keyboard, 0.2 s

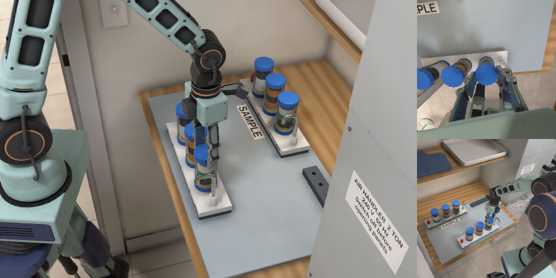R 0 830 848, 0 100 0, 45 0 -89, 56. Base. Camera 989, 0 68 73, 100 -1 0

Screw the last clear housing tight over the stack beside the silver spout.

> x5
